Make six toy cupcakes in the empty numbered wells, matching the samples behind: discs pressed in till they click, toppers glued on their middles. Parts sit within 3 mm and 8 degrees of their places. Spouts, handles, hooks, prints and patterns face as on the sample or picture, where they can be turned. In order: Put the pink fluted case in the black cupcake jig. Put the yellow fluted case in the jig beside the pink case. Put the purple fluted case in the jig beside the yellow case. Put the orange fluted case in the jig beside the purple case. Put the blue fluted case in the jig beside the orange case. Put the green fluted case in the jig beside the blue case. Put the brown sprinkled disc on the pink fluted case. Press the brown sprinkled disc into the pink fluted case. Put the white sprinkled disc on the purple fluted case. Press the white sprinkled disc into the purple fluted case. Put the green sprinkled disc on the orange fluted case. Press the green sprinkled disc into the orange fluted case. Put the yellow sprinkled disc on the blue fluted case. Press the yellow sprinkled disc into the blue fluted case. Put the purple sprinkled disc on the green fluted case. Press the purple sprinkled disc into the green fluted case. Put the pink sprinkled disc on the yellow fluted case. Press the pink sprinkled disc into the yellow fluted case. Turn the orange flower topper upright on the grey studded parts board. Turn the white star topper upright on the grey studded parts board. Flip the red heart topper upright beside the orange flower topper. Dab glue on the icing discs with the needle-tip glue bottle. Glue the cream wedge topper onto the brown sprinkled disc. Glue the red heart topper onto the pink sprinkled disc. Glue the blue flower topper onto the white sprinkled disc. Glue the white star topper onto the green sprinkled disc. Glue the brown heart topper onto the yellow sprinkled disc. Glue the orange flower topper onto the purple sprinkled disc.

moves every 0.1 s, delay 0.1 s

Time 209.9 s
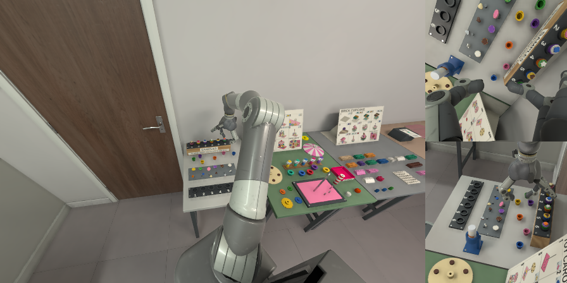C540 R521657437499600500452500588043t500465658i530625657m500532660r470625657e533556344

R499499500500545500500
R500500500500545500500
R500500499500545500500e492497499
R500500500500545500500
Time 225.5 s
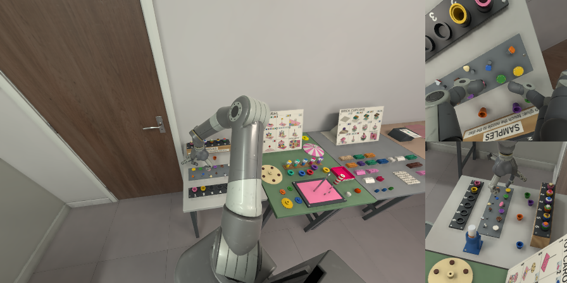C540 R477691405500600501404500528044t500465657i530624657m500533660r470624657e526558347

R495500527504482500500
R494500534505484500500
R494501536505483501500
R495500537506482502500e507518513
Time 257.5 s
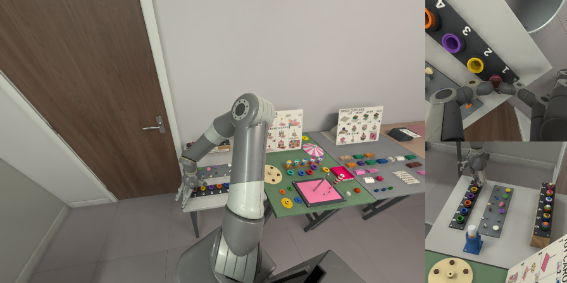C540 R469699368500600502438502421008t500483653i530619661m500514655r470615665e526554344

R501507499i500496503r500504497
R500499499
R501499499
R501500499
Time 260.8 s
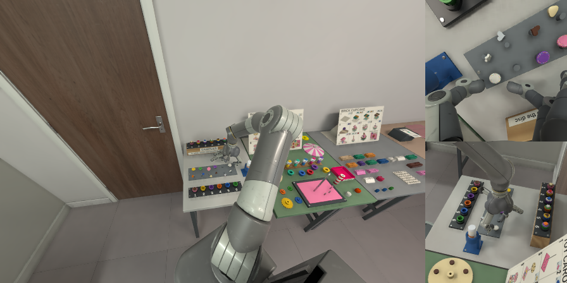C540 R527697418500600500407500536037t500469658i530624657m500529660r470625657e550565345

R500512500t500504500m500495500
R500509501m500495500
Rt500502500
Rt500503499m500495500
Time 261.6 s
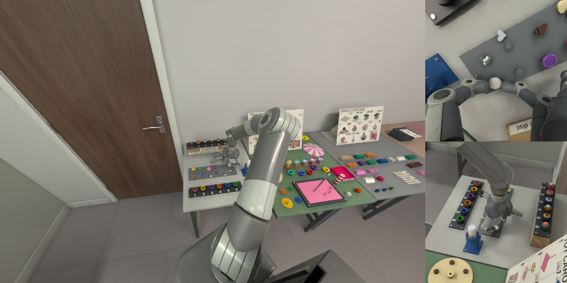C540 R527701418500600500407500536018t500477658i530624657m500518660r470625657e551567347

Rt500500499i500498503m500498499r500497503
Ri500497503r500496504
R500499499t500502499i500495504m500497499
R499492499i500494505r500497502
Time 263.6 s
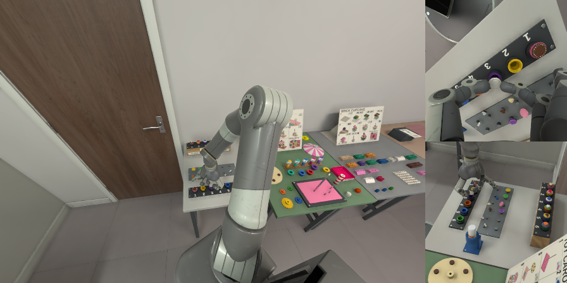C540 R495695372501600500414501551018t500476658i530615664m500518660r470616664e529543330

hold
R499504501500501501500
R499508501
R500507501
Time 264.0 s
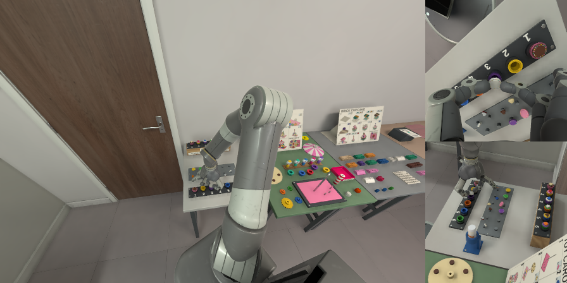C540 R494696372500600500414500552018t500476658i530615664m500518660r470616664e529545331

R500505500
hold
hold
hold
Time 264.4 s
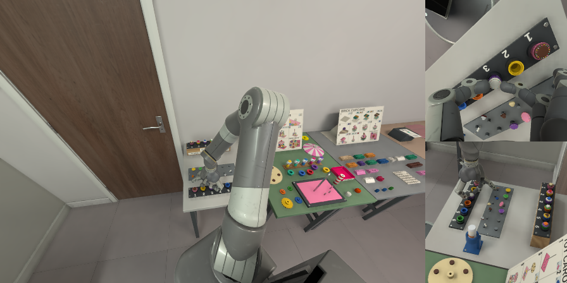C540 R494698372500600500414500552018t500476658i530615664m500518660r470616664e529545332

hold
Rt500501500m500499500
R500501500t500500499m500499500
R500500500t500498500m500502500
R500498500t500497500m500503500
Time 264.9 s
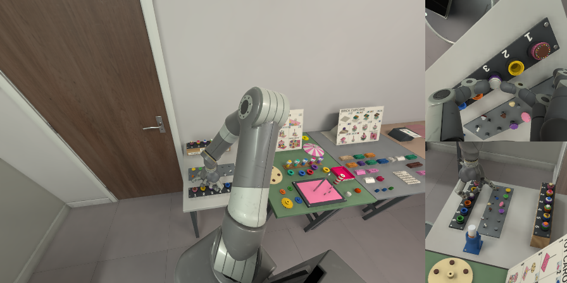C540 R494698372500600500414500552019t500476658i530615664m500518660r470616664e529545332

R501494500t500497500m500505500r500501500
R501491499t500499500i500505497r500505496
Ri500507495m500503500r500506495
R500498500t500501500i500507495r500505495
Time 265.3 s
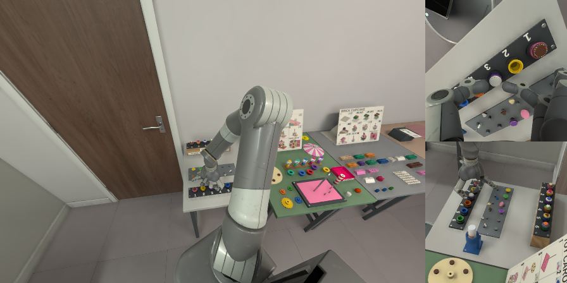C540 R495695372500600500414500552025t500474658i530620661m500522660r470618663e529544330

Rr500506494
Ri500503497r500507494
Rt500505500m500496500r500507494
R499501500m500495500
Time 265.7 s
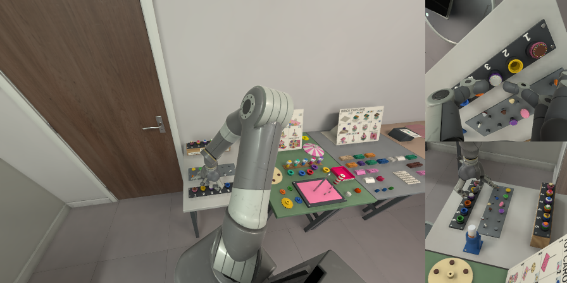C540 R495695372500600500414500552024t500475658i530624658m500522660r470621660e529544330

R499502500t500505500m500495500
R500502500t500504500m500495500
R500502500m500495500
R500502500t500503500
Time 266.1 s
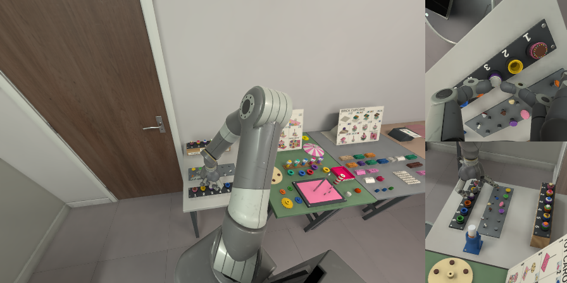C540 R494696372500600500414500552012t500480658i530625657m500516660r470624658e529544331

R500503500t500503500
R500507500t500500499i500498502m500498499r500499501
R500511500t500502500i500500501m500499500r500501499
R500513500t500500501i500498502m500498500r500499500
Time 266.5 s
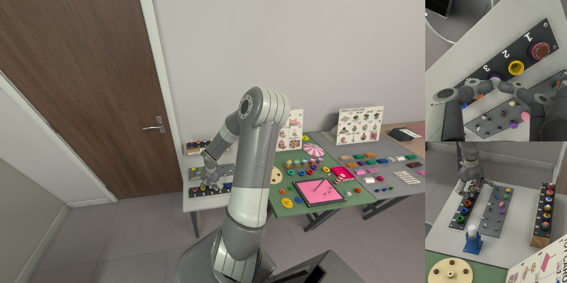C540 R494698373500600500414500552007t500483656i530624657m500513658r470624658e528545333

R500516500t500500501i500497502r500498502e499509512
R501517500t500499502i500497503r500498502e499510512
R500518500i500498501m500500503e498509512
Rr500499500e498509512
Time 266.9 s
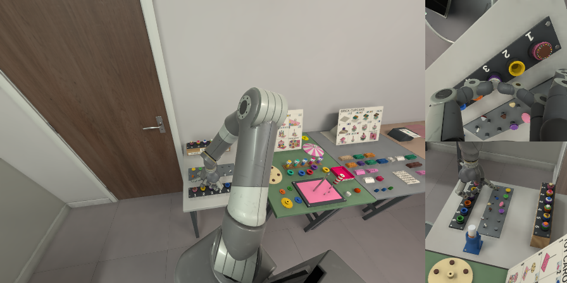C540 R494699373500600501414500552007t500482653i530618663m500512655r470621661e528546335

R501515500
R501507499
R501499499i500504496r500497503
R500498499
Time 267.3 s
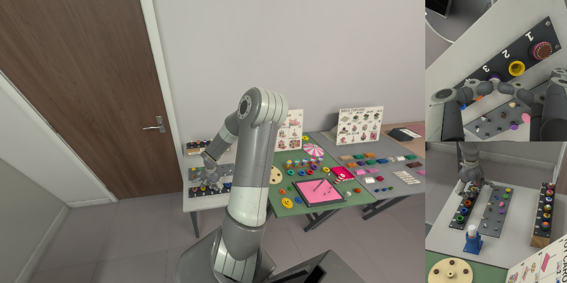C540 R495698372500600500414500552006t500483655i530614666m500512657r470619661e529545332

R500500499
Rr500501499
Rt500500501
R500500500i500505496
R498493504t500496501m500505501r500505496
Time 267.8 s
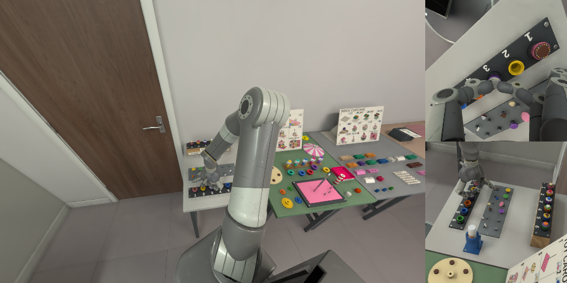C540 R494698372500600500414500551005t500483656i530614666m500512658r470616664e529545332

R494487511t500489503m500513502r500508493
R487488526t500485501i500505496m500517501r500509492
R479493541t500487502i500505496m500514501r500505496e498514520
R474498549i500505496r500505496e495521527
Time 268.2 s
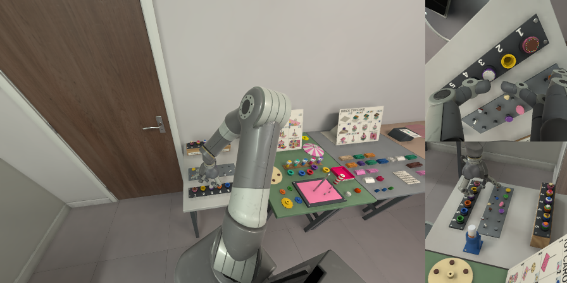C540 R490693381500600500414500551029t500473658i530616665m500525660r470621660e529547336

R474500549i500505496m500504500e491523529
R474501548t500498500i500505496e489524528
R476503546t500499499i500505495e487525527
R483507534e489521521
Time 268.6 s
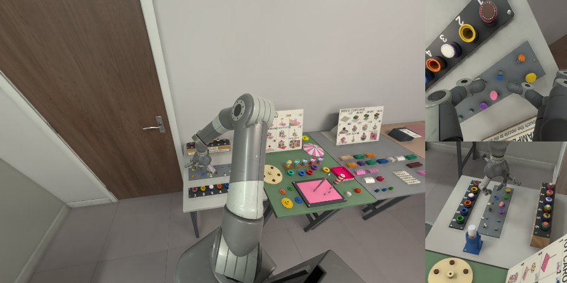C540 R479693402500600499414500552040t500467659i530621660m500531660r470623658e524558348

R490510520i500504496e493515514
R496507508i500503497e497508507
Ri500503497e499502501
R500500500
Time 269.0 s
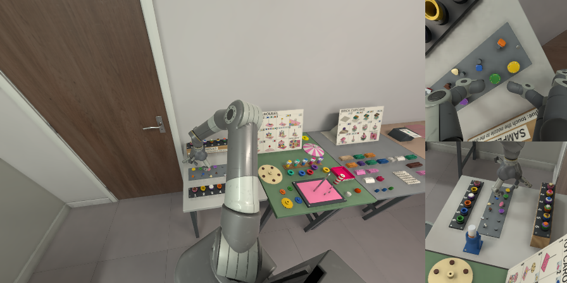C540 R474697410500600499414500552040t500467658i530620661m500531660r470623658e522563352

Ri500503497
R501501500t500505500i500506495m500496500
R501506499t500506500m500495500
R501512499501500499500m500495500
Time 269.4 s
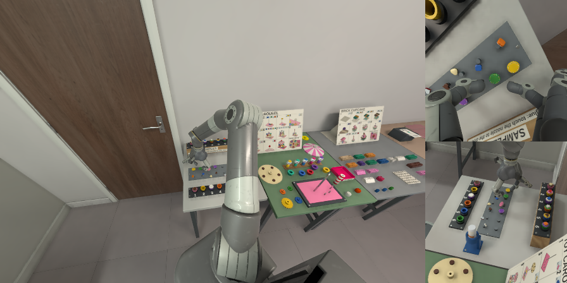C540 R475698410500600500414500552035t500470658i530622660m500528660r470623658e522563352

R500512500m500495500
R499508500t500502500m500495500
R500504500t500502500m500495500
Rt500503500m500495500
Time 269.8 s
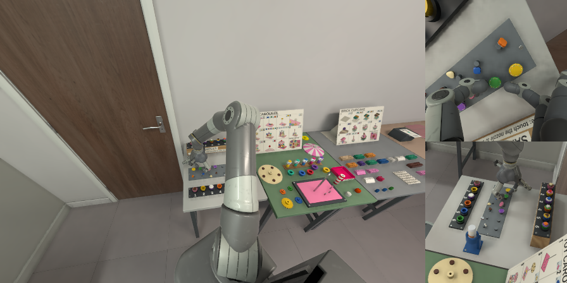C540 R475701410501600501414500552027t500473658i530624657m500523660r470623658e521565354

Rt500504500m500495500
Rt500504500m500495500
Rt500504500m500495500
Rt500504500m500495500
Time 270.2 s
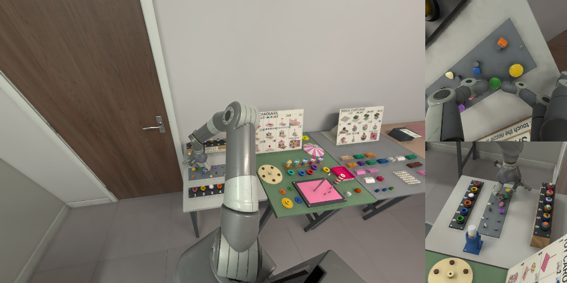C540 R475701410501600501414500552018t500476659i530624657m500518660r470623658e521565354

Rt500500499i500499501m500498499r500500499
Rt500500498i500498502m500498498r500498501
R500500500i500497503r500498502
R501492499i500497503
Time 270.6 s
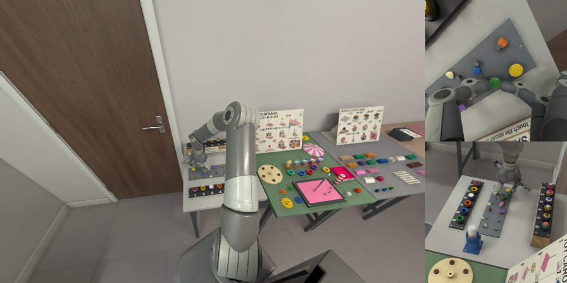C540 R475701410501600501414500552018t500476658i530623658m500517660r470619662e521565354

R504483496t500502499i500497502m500498499r500502498
R514480484
R526482472499499501500
R532489465499498501500e523477474
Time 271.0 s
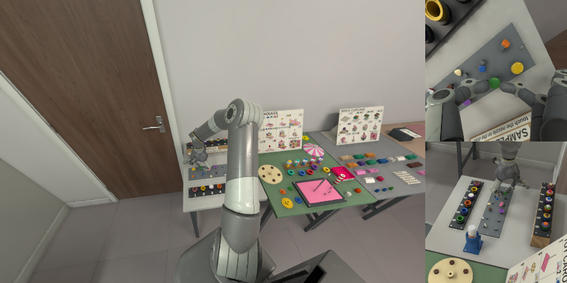C540 R479695405500600501414500551018t500476658i530616665m500517660r470617664e525556346

R535496462499498500500e521480475
R535500461499498500500e518481475
R535500461499498500500e516482475
R535501462499498500500e514484475
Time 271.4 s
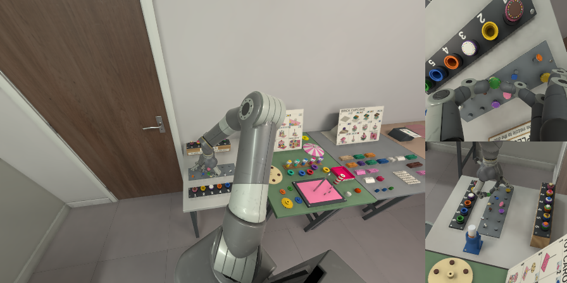C540 R496693386500600500412499548018t500476658i530614666m500517660r470616665e534548334

R532502465499498500500e512487477
R523504474e509493485
R514506484
R506505493
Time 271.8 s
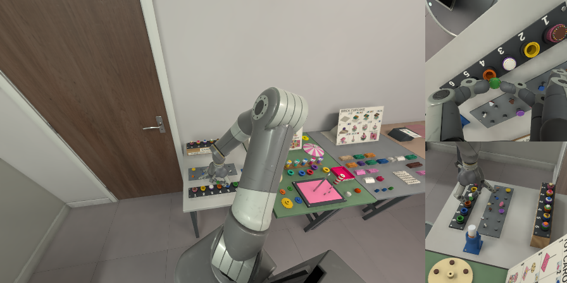C540 R506694375499600500411499546018t500476658i530614666m500517660r470615665e538544328

hold
R500500500
hold
R500500500500499500500
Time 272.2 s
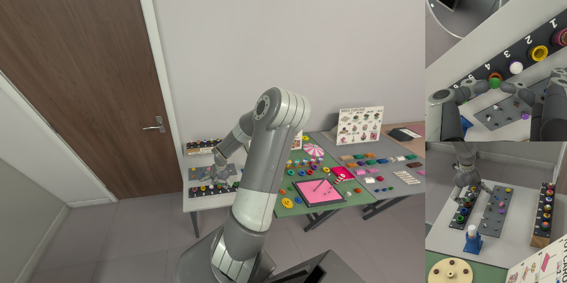C540 R507695374499600500411500546018t500476658i530614666m500517660r470615665e538544327

R500504500500497499500
R501507500500496499500
R500507501
R500505500
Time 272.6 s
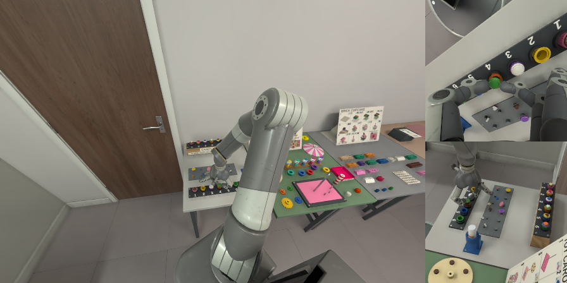C540 R508697374500600500410501543018t500476658i530614666m500517660r470615665e538545329

R500502500
hold
hold
R500500500
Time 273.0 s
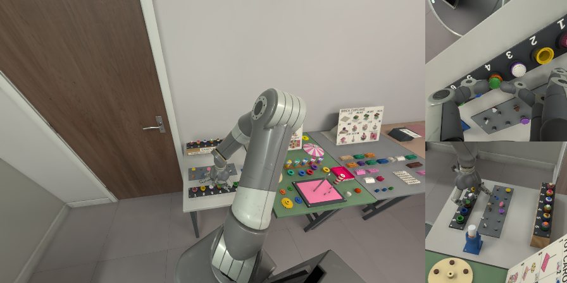C540 R508698374500600500410500543018t500476658i530614666m500517660r470615665e537546330

Rt500501500i500504497r500503498
Ri500502499m500499500r500501499
R500501500t500499500i500501500m500501500r500501500
R500500500t500498500i500499501m500503500r500499501
R500498500t500496500m500504500
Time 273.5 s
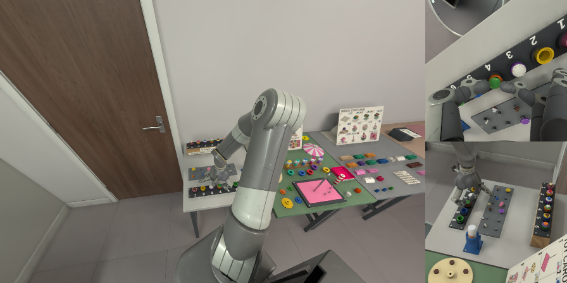C540 R508698374500600500410500543019t500475658i530615665m500518660r470617664e537546330

R500494500t500498500i500501499m500505500r500501499
R500492499t500500499i500506495r500505496
R500494499t500501500i500508493r500507494
Ri500507494r500506494
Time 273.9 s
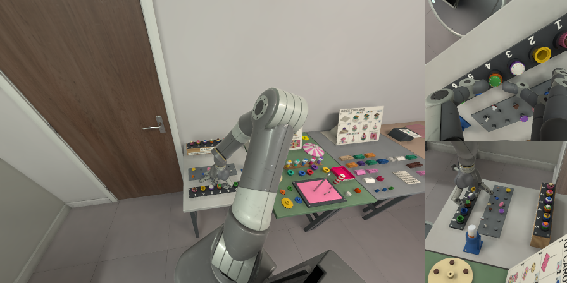C540 R508696374500600500410500543025t500473658i530618663m500522660r470619662e537544328

Ri500505496r500504496
Rt500501500i500503497r500504496
Rt500505500i500502498m500496500
R500502500m500495500
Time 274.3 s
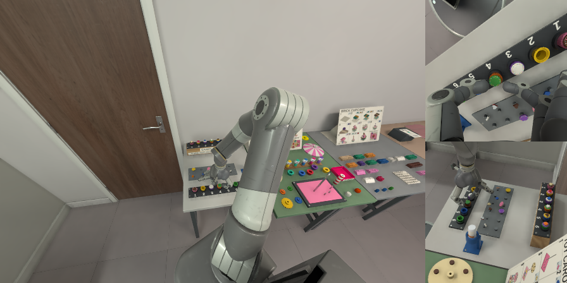C540 R508695374500600500410500543022t500476658i530624657m500521660r470620661e537544328

R500503500t500505500m500495500
R500502500t500504500m500495500
R500501500501500500500t500503500m500496500
R500502500t500503500
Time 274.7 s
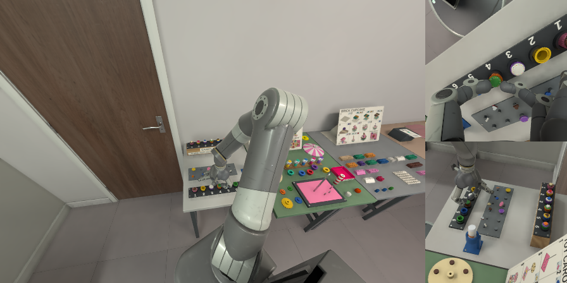C540 R508696374500600500410500543013t500480658i530624657m500516660r470620661e537544328

R500504500t500504500m500498500
R500507500t500500499i500498502m500498499r500503497
R500511500t500500499i500495504m500498499r500502498
R500514499i500494505m500498500r500501499
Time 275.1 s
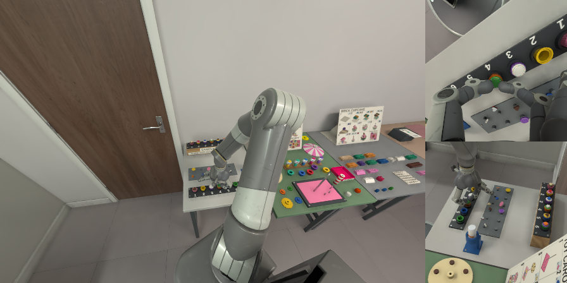C540 R507698375500600501410500543008t500483656i530623658m500514658r470619662e537545331

R500516499i500494505r500501499
R500517499
R501518499i500497502
hold
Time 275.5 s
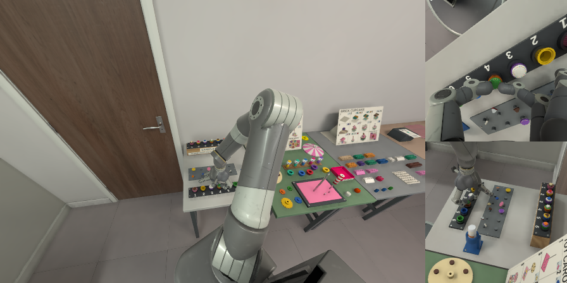C540 R507699375501600501410500543009t500482653i530616664m500514655r470617664e536546332

R501515499
R500507499
R500499499
R501499499
R501500499i500499501r500503498
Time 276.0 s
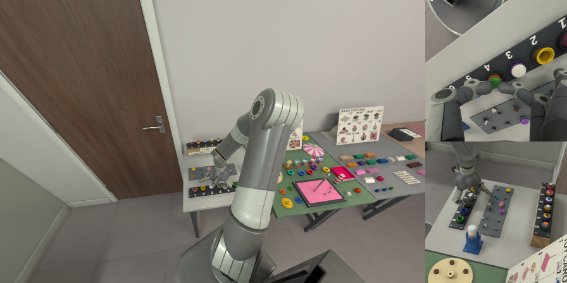C540 R507698374500600501410500543007t500482656i530616664m500513658r470617664e536545330

hold
Rt500500501
R500501499
R498495501t500496501i500503498m500504501r500502498
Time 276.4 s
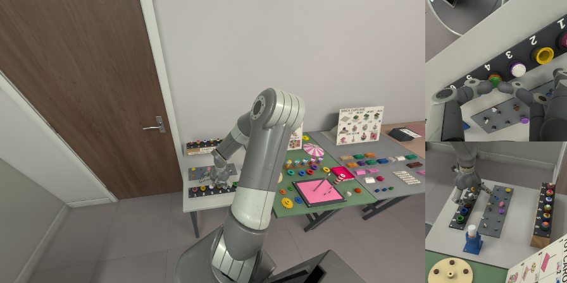C540 R508698374500600501410500543007t500482657i530615664m500512659r470619662e537545330

R494489504t500490501i500507495m500512501r500504496
R482488514500499500500t500486502i500509493m500517501r500505495
R469491524t500488502m500515501r500505496e493507514
R463496529499498500500m500509500
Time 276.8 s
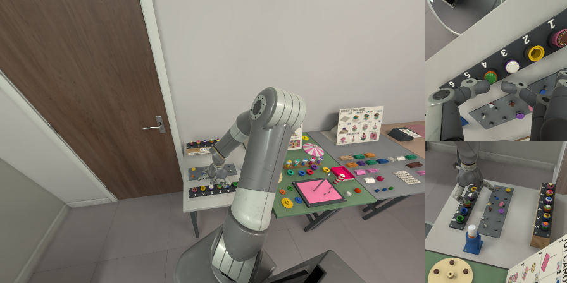C540 R500693380500600501409500542033t500471658i530623658m500527660r470624658e535546331

R462500529500498500500
R461500530500498500500t500498500
R461500530500498500500t500499499
R461500530501498501500
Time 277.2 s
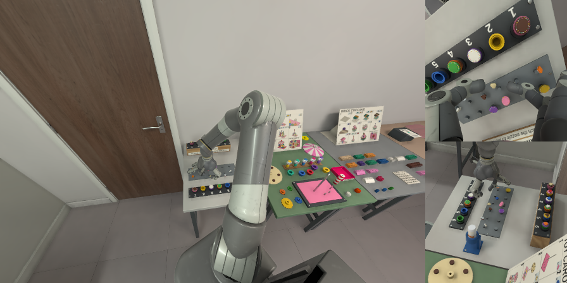C540 R483693393501600499408501539040t500467658i530624657m500531660r470625657e527553342

R462500529501498501500
R462501529501498500500e483521521
R465504527501498500500e483522520
R476508519e486517515
